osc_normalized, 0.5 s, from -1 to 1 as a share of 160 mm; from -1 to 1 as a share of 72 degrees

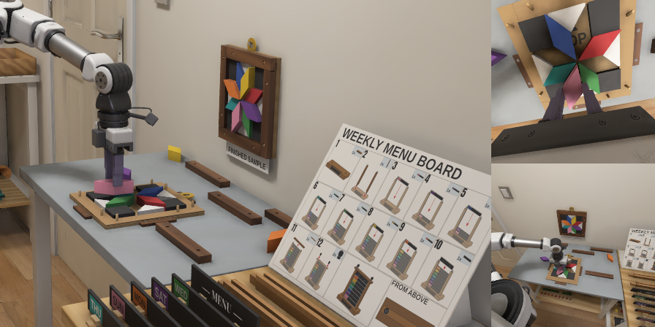R 574 60 65, 0 -1 -100, 21 -98 1, 33. Base. Camera 294 -1666 598, 31 91 -27, 95 -31 4

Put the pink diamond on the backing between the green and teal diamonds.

[-0.001, 0.000, -0.029, 0.000, 0.000, 0.000, 0.52, 0.000, 0.000, 0.000]
